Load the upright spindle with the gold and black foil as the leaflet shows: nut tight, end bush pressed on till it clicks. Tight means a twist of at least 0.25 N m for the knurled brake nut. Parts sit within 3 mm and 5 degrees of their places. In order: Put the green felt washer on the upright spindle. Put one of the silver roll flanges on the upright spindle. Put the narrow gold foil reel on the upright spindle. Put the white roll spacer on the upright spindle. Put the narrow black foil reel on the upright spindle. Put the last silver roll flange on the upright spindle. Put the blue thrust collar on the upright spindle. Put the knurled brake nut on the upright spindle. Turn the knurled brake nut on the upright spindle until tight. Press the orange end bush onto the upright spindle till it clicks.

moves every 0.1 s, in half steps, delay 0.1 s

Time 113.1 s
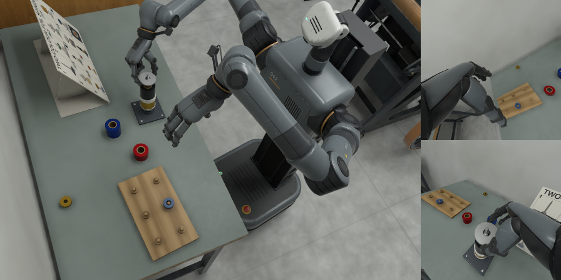C560 R478772457530591472425504434036t516509624i526579625m506544564r486543556e546731549 L515711371501600500582500557096t517513622i529394623m506393625r482393621e600702340

R505522506
R504520505
R501518502t501508499i499492499e503488500
R500518500t500505500i499495500e499484498
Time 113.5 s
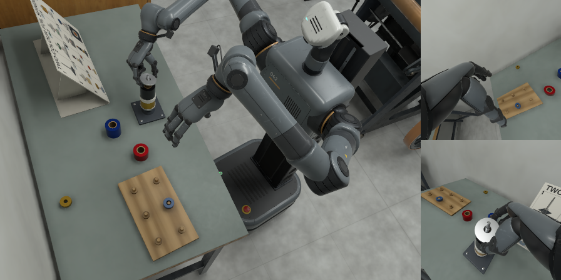C560 R478777458530591472425504434028t517515624i526574624m506544564r486543556e548731550 L515711371501600500582500557096t517513622i529394623m506393625r482393621e600702340

R500518500t500499500i500500501
R500516500t499496500i500504500
Rt500495500i501505500
R501512502t500495500i501506500
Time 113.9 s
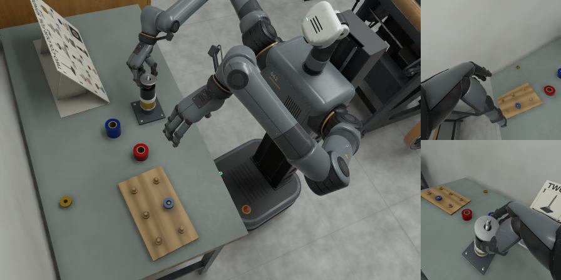C560 R478779458529591471425503434027t517514623i526572624m506545563r486543556e547729549 L515711371501600500582500557096t517513622i529394623m506393625r482393621e600702340

Rt500496500i500506500
Rt500494500i501511501m500500502r500499502
Rt500489500i502518501m500500503r500499505
Rt500489500i502523500m500499509r500499505
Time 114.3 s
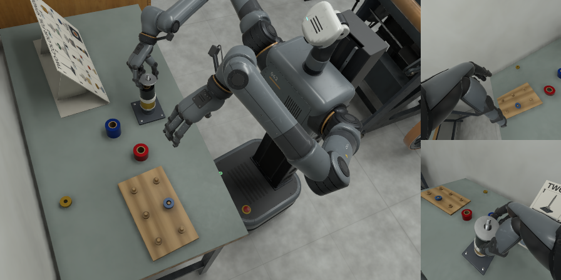C560 R478779458529591471425502434036t517508623i526578624m506545564r487542557e548729550 L515711371501600500582500557096t517513622i529394623m506393625r482393621e600702340

Rt500493500i501514500m500499507r500499505
Ri500502500m500498509r500499505
Ri500496501m500500509r500499505
R506502495m500501510
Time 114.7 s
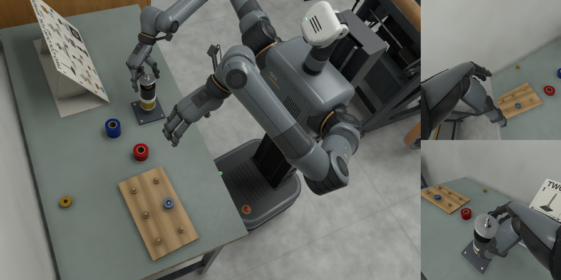C560 R478780458529591471425503434053t517499623i528596625m506542571r487541564e548729550 L515711372501600499582500557096t517513622i529394623m506393625r482393621e600702340

R505496493i500498500m500502509
R504490492m500503508
R504484489m500504507
R504480489m500503505
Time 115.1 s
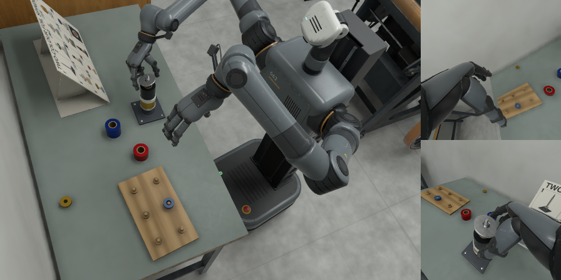C560 R478778458529591471425503434052t517499623i528593625m506544578r487541566e548729550 L515711372501600499582500557096t517513622i529394623m506393625r482393621e600702340

R502480493m500502503
R500482497m500502501
Rm500499495
R500496500m500498494
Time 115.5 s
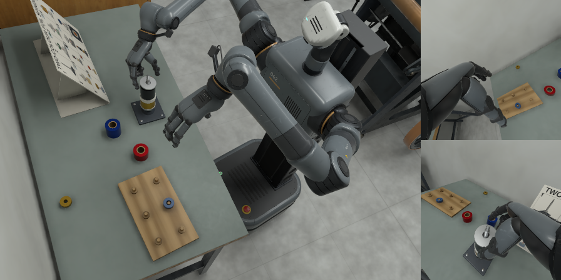C560 R478774457530591472425504434054t517499623i528593625m506547582r487541566e547728549 L515711371501600500582500557096t517513622i529394623m506393625r482393621e600702340

hold
Rm500498497 L500500500
R501500502t500504500i500496500
R500498500t500509500i499491500
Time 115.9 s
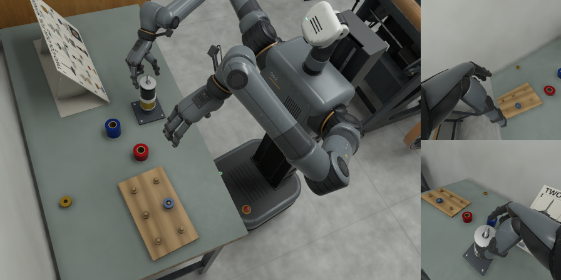C560 R478774457530591472425504434052t517499623i528593625m506544576r487541566e547728549 L515711371501600500582500557096t517513622i529394623m506393625r482393621e600702340

Rt500512500i499488500
R500500497t500512500i499488500
R502502499t500511500i499489500
R502504499t500509500i500495500
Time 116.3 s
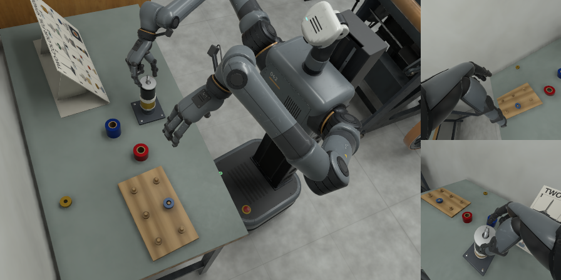C560 R478774456530591472425504434032t517512624i526579625m506543575r487541566e547728549 L515711371501600500582500557096t517513622i529394623m506393625r482393621e600702340

R502504499t500497500i500499500
R500506500t500501500i500495500m500500499r500500499
R500510500t500499500i500498500m500501500r500499500
R500510500t500504500
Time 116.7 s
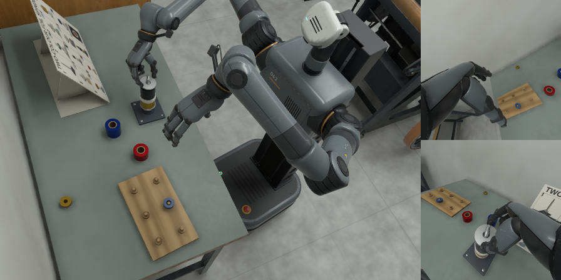C560 R478775456530591472425504434027t517515624i526574625m506543575r487541566e547728549 L515711371501600500582500557096t517513622i529394623m506393625r482393621e600702340

R500508500t500504500i500497500
R500508500t500508499i499493499m500500497r500501498
R500508500t500501500i500499500m500499500r500501500
Ri500504500
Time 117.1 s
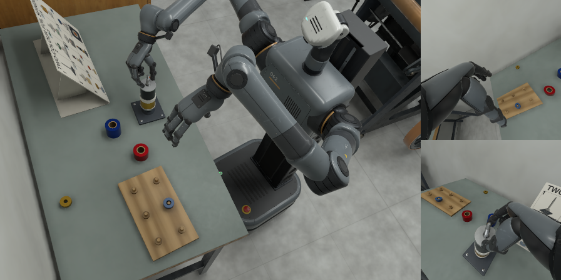C560 R478777456530591472425504434018t517522623i525568625m506544573r487540565e547728549 L515711371501600500582500557096t517513622i529394623m506393625r482393621e600702340

Rm500500502
hold
Rt499498500
R503498500
R503484500t499497500
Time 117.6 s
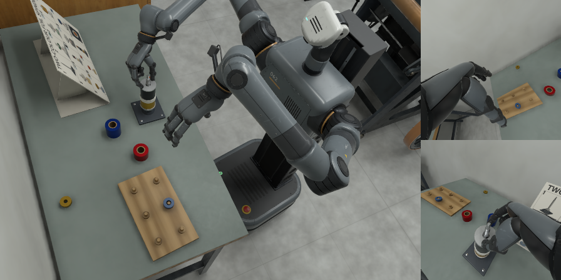C560 R478777456530591472425504434021t517521623i526573625m506544575r487541566e546728549 L515711371501600500582500557096t517513622i529394623m506393625r482393621e600702340

R502464496t500498500
R505440478501500502500t500500501
R513436456t500497500i500504500
R521474428503498503500t500492500i501509500
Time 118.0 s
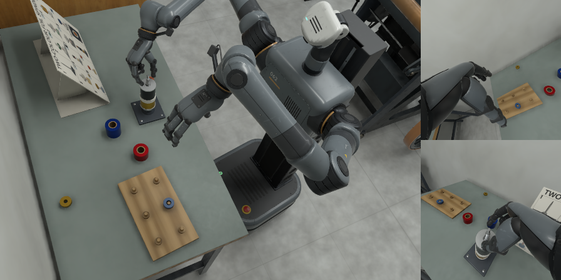C560 R479770455529591472425504434024t517518624i526573625m506544575r487541566e546727549 L515711372501600500582500557096t517513622i529394623m506393625r482393621e600702340

R528518410505498503500
R530542401505500503500
R530546401504500505500i500501500
R531546402502498506500
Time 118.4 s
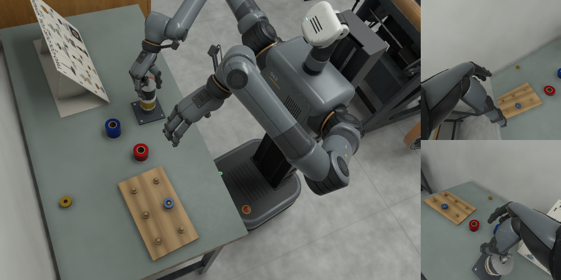C560 R483770437527593475426504433035t517511624i527582625m506544575r487541566e537720542 L515711371501600499582500557096t517513622i529394623m506393625r482393621e600702340

R531546402501498504500
R531548402503500503500e434466419
R530548401504500505500
R530544401502500506500
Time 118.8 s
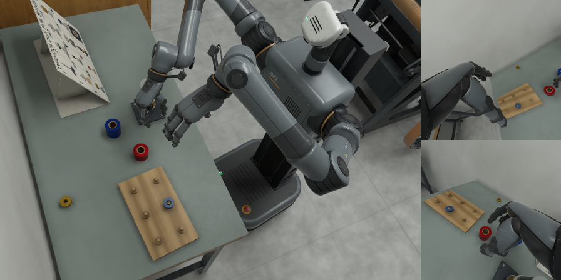C560 R490780416525594478426504433036t516510624i527582625m506544575r487541566e523713528 L515711371501600499582500557096t517513622i529394623m506393625r482393621e600702340

R531546402503498503500
R531544402503498503500
R530542401501500504500e455510392
R529542399501500504500e464514390
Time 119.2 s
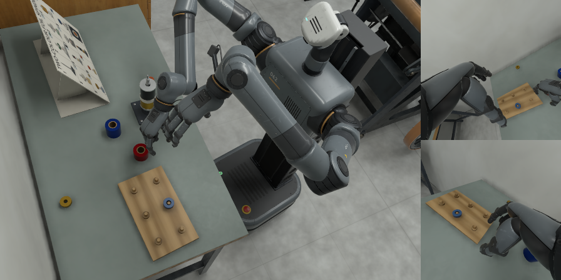C560 R496789395522596481427504432036t516510624i527582625m506544575r487541566e510710506 L515711371501600499582500557096t517513622i529394623m506393625r482393621e600703340

R529540399502500506500e473522388 L502500499
R528538402e482526393
R526534412501500504500
R519524438
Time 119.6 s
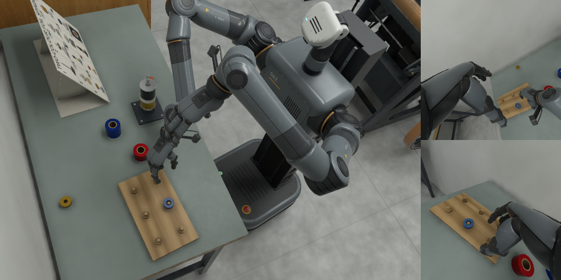C560 R502798373520597483427503432036t517510624i527582625m506544575r487541566e504714482 L515711371501600500582500557096t517513622i529394623m506393625r482393621e600702340

R509514464
R503506485500500500500
hold
hold
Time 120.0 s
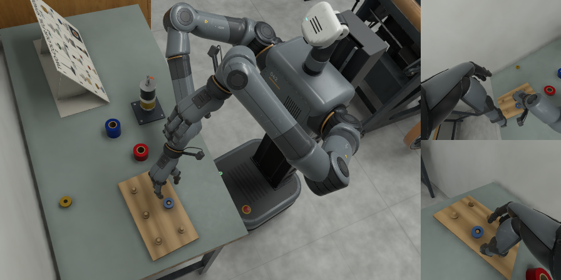C560 R505801364519597484427503432036t517510624i527582625m506544575r487541566e504717472 L515711371501600500582500557096t517513622i529394623m506393625r482393621e600702340

hold
R498518488
R499534477
R500546472
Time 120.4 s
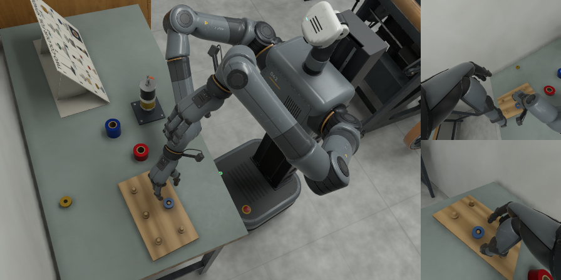C560 R505804362519597484427503432036t517510624i527582625m506544575r487541566e504718471 L515711371501600500582500557096t517513622i529394623m506393625r482393621e600702340

R501548473t500503500i500497500
R503544482t500505500i499495500e500530474
R505532491498500501500
R503516497t500502500i500498500m500500499
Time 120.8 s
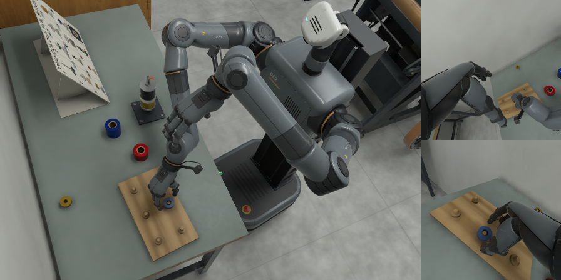C560 R506813357519597484427503432031t517514624i526578625m506544575r487541566e504725464 L515711371501600500582500557096t517513622i529394623m506393625r482393621e600702340

R500506500t501505499i500494499m500500497r500500498
Rt500499500i500499500m500500499r500499500
Rt500503500i500496500
Ri500499500m500500502r500500501
Rt500508500i499493500
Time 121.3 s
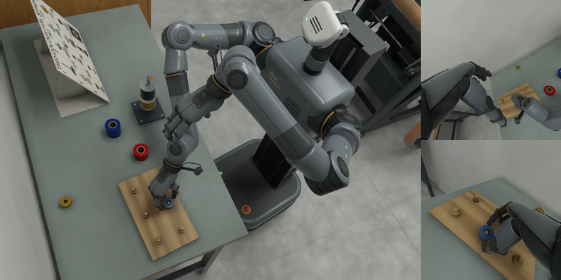C560 R506815357518597483427502432027t517516623i526575625m506544574r487540566e504727464 L515711371501600500582500557096t517513622i529394623m506393625r482393621e600702340

R500502500t500510500i500496500
Rt500504500i500496500
Rm500500499
Rt501506498i499492498m500500497r500500498
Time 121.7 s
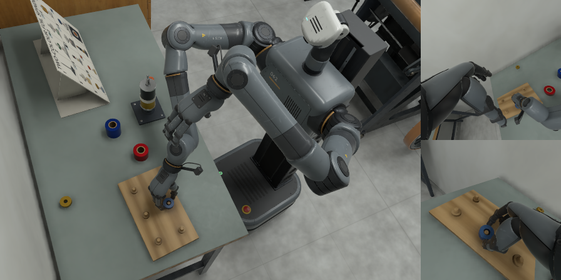C560 R506815357518597483427502432019t516522624i526571625m506544575r487540566e504728463 L515711371501600500582500557096t517513622i529394623m506393625r482393621e600702340

Rt501511498i499488497r500500497
Rt501512498i499488497m500500497r500500497
Rt502513498i499487497m500500497r500500497
R501498502m500500497r500500497
R501486502m500500497r500500497
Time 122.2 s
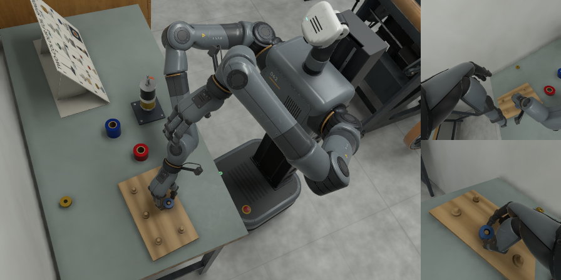C560 R506815357518597483427502432018t516522623i526570625m506544570r487540562e504728463 L515711371501600500582500557096t517513622i529394623m506393625r482393621e600702340

R500468503m500500497r500500497
R495442512
R490426529500498500500m500500497r500501497e504442540
R480428555e505440563
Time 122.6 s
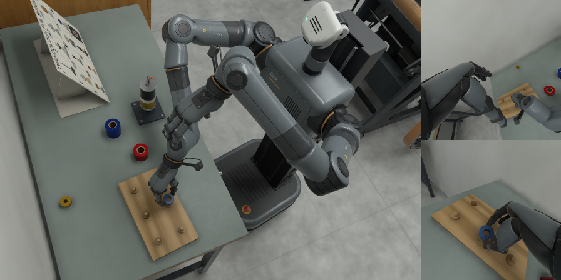C560 R505806359518597483427502432018t516522624i526569625m506544567r487541559e504723466 L515711371501600500582500557096t517513622i529394623m506393625r482393621e600702340

R474442576500496500500m500500497e505452581
R471450585m500501498r500501499e509460590
R471450585502496499500e515462591
R471450585502496499500e522466593
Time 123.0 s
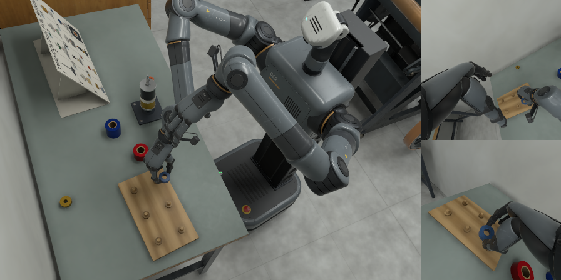C560 R499794375518597483429502430018t516522624i526569625m506545564r487542557e505713482 L515711371501600500582500557096t517513622i529394623m506393625r482393621e600703340

R472448582500496500500e528470591
R471450585
R470450584502496499500
R469450585502496499500
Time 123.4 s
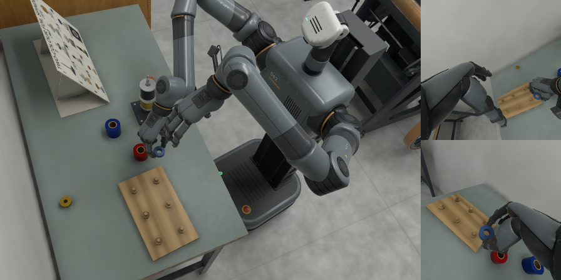C560 R493783393519597484430501429018t516522624i526569625m506545564r486542556e510707502 L515711371501600500582500557096t517513622i529394623m506393625r482393621e600702340

R469450585500496500500
R471450585
R470448584503496500500
R470448584503496500500
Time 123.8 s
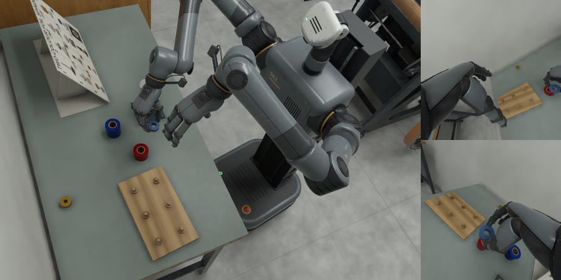C560 R487772411519597484432501427018t516522624i526569625m506545564r486542556e519708521 L515711371501600500582500557096t517513622i529394623m506393625r482393621e600703340

R469448585500496500500
R469450585502496499500
R469452585502496499500
R469460585
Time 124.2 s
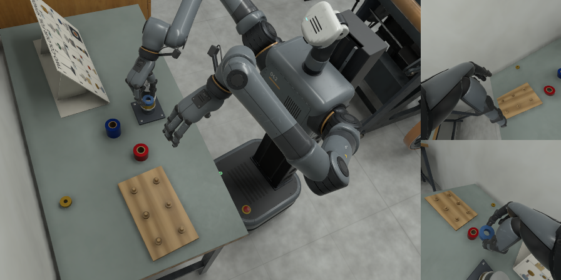C560 R480762430520597485434502425018t516522624i526569625m506545564r486542556e529714534 L515711371501600500582500557096t517513622i529394623m506393625r482393621e600703340

R469474582503498500500
R475494564503498500500
R484508541
R492508519
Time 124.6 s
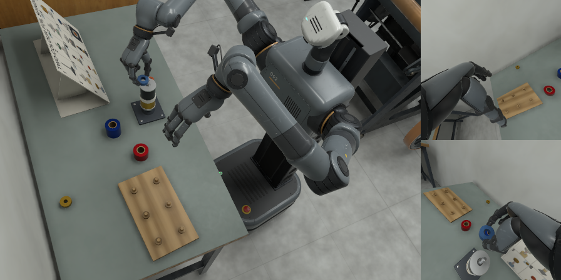C560 R475758445520597485435502424018t516522624i526569625m506545564r486542556e536719541 L515711371501600500582500557096t517513622i529394623m506393625r482393621e600702340

R497502505
Rt504513497r500501500
hold
R501500504
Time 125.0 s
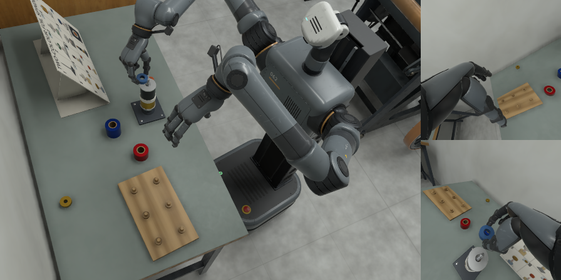C560 R474759446520597486435502424018t516522624i526569625m506545564r486542556e536719542 L515711371501600500582500557096t517513622i529394623m506393625r482393621e600702340

R507504518499500498500e513518513
R512506534496500495500e521532519
R517512546498500494500
R517520546498500494500
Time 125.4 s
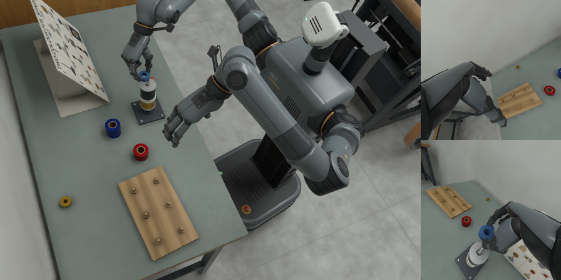C560 R476760451522596485435503424018t517522623i526570625m506545564r486543556e539723544 L515711371501600500582500557096t517513622i529394623m506393625r482393621e600702340

R511526530499500496500
R503532510
R500538500
R500542500
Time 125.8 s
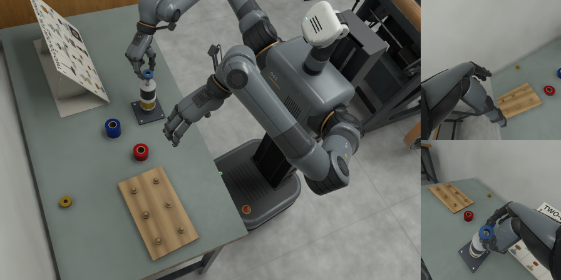C560 R478766457524596484435504424018t517522623i526570625m506545564r486543556e544727548 L515711371501600500582500557096t517513622i529394623m506393625r482393621e600702340

R500538500
R500534500t501510499i499490498
R502528499t501503499i500497499
R502522499t500499500i500501500
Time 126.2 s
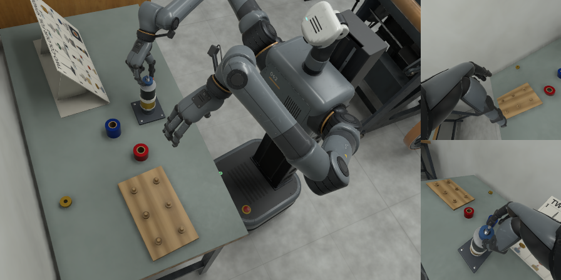C560 R478774456524596484435504424019t517522624i526570625m506545564r486543556e544727548 L515711371501600500582500557096t517513622i529394623m506393625r482393621e600702340

R500512500i500501500
Rt500498500i500502500
Rt500498500i500502500
Rt500494500i500505500m500500502r500499502
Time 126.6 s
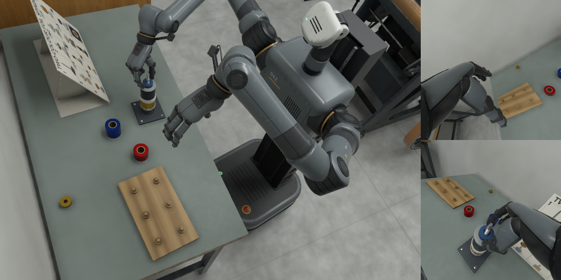C560 R478776456524596484435504424022t517520623i526572625m506545564r486543556e544727548 L515711371501600500582500557096t517513622i529394623m506393625r482393621e600702340

Rt500491500i501509500m500499505r500499505
Rm500498507r500499505
R502492499m500499507r500499505
R500476500i500502500m500500506r500499505
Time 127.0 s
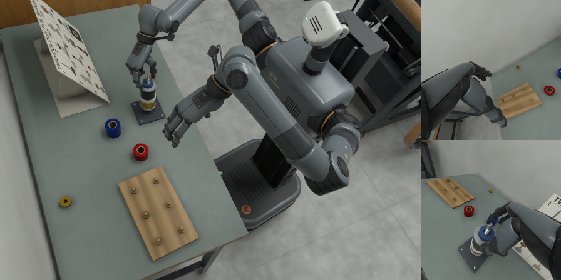C560 R478776456524596484435504424034t517512623i527581625m506543570r487542561e544727548 L515711371501600500582500557096t517513622i529394623m506393625r482393621e600702340

R492458509r500499504
R472444526r500499503
R451446545m500500501e492500496
R433464563e481494490
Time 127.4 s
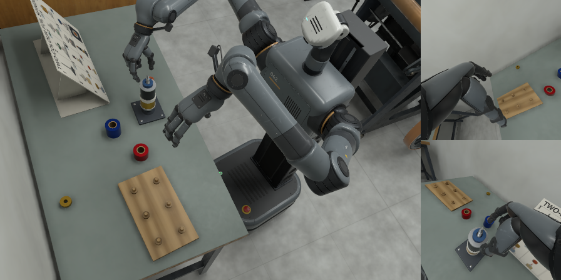C560 R474767460524596484435504424036t517511623i527582625m506544574r487540566e544727548 L515711371501600500582500557096t517513622i529394623m506393625r482393621e600702340

R421480575e480488488
R418488577
R419490574
R421494575
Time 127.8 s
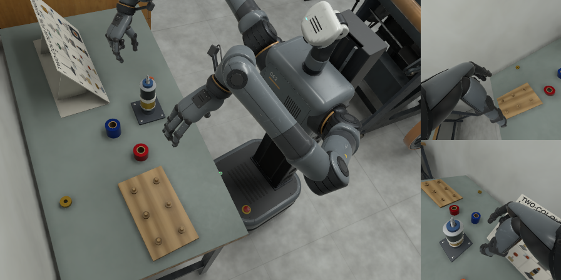C560 R460762474525596484435504424036t517510623i527582625m506544575r487540567e539724545 L515711371501600500582500557096t517513622i529394623m506393625r482393621e600702340

R431494564
R450496546
R470498527
R489500512
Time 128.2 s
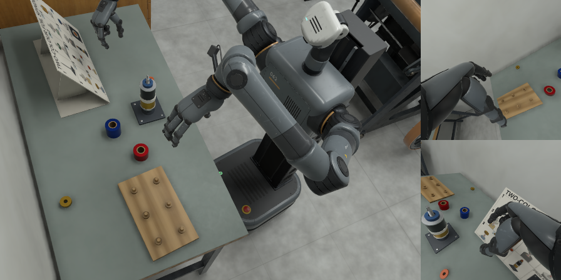C560 R445761487525595484435504424036t517510623i527582625m506544575r487540567e533718539 L515711371501600500582500557096t517513622i529394623m506393625r482393621e600702340

R498500504
hold
hold
B500500502
B500500509
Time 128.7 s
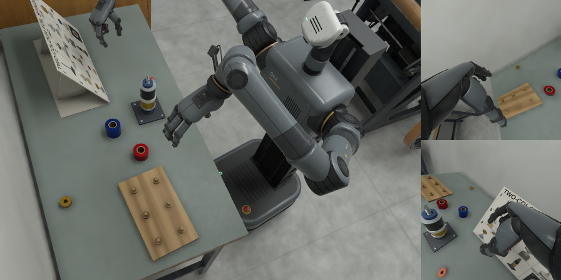C560 R444761488525596484435504424036t517510623i527582625m506544575r487540567e532717538 L515711371501600500582500557096t517513622i529394623m506393625r482393621e600702340

B500500521
R502498496 B500500535
L503500495 B500500546
R501498494 B500500555
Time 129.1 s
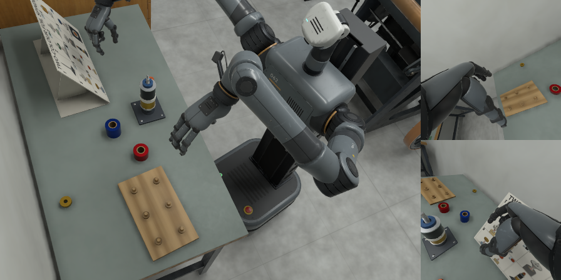C560 R442761476526596486441504419036t517510623i527582625m506544575r487540567e527717533 L521711364501600499578500563096t517513622i529394623m506393625r482393621e606702339

B500500563
R500500497 L502500499 B500500569
B500500574
B500500578
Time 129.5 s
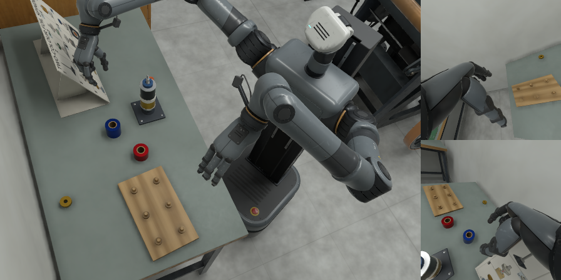C560 R440761440528596491457504410036t517510623i527582625m506544575r487540567e514717514 L539711346501600500565500576096t517513622i529394623m506393625r482393621e627702338

B500500580
B500500580
B500500577
B500500573
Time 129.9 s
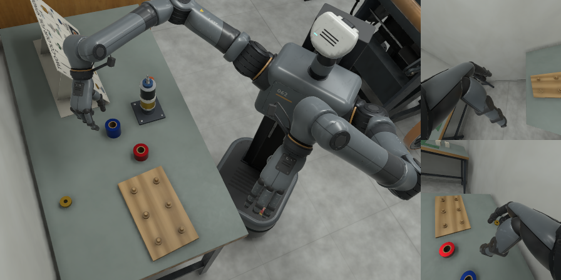C560 R448761398529596498480504402036t517510623i527582625m506544575r487540567e502717487 L566711329501600500545500589096t517513622i529394623m506393625r482393621e653703342

B500500567
B500500560
B500500551
R500500503 B500500541
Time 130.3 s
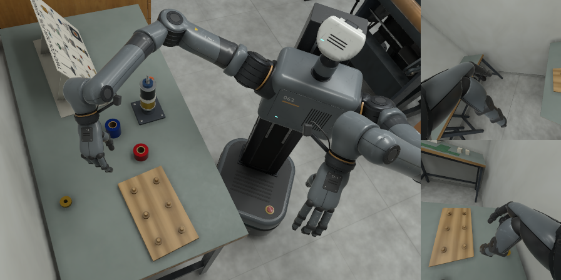C560 R461761365529596504499504400036t517510623i527582625m506544575r487540567e497717462 L591711321501600500527500596096t517513622i529394623m506393625r482393621e674703350

R498500504 B500500530
L497498503 B500500518
R497500503
R497500503 L496500501
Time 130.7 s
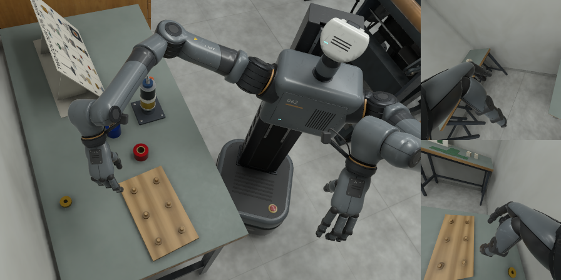C560 R469761353529596506507504400036t517510623i527582625m506544575r487540567e497717450 L601711319501600500519500598096t517513622i529394623m506393625r482393621e684703356

hold
hold
hold
R500500500
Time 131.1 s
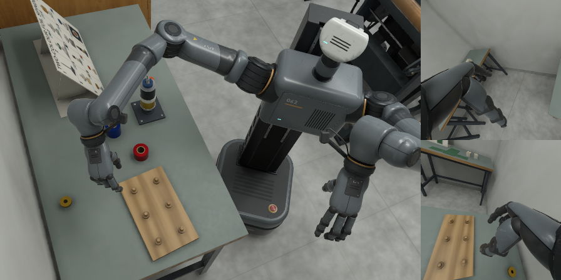C560 R468761353529596506507504400036t517510623i527582625m506544575r487540567e497717450 L600711319501600500519500598096t517513622i529394623m506393625r482393621e684702356

R488510502500504503500
R474524503501510504500
R453544505502520509500
R433558506501526514500
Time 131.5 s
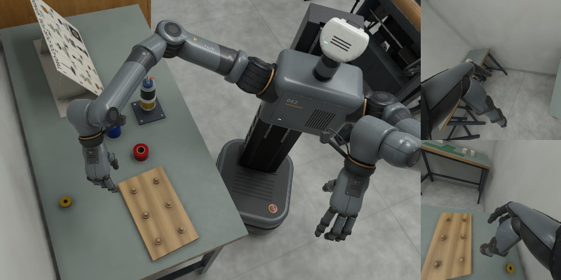C560 R464765354527596505501504400036t517510623i527582625m506544575r487540567e496717450 L600711319501600500519500598096t517513622i529394623m506393625r482393621e683702356

R424568508500530516500
R421570508500530516500
R419572509503532516500
R421570508501532517500
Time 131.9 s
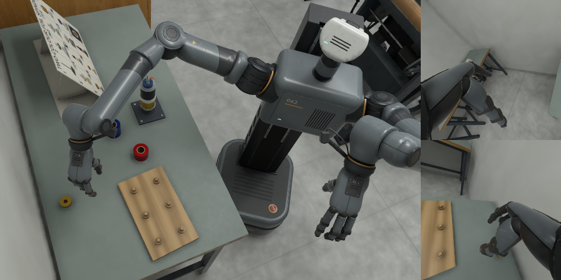C560 R447779355517599501479505402036t517510623i527582625m506544575r487540567e496718449 L600711319501600500519500598096t517513622i529394623m506393625r482393621e683702356

R421570508501532517500e495508475
R421572508501530517500
R421572508501528517500
R427564503500526516500
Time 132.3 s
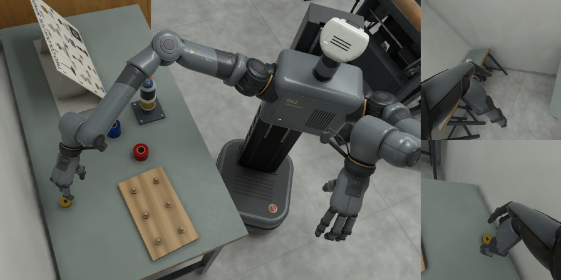C560 R430795357506600500458502409036t517510623i527582625m506544575r487540567e495719442 L600711319501600500519500598096t517513622i529394623m506393625r482393621e684702356

R446552503500518510500
R467536504
R484518503500502503500
hold
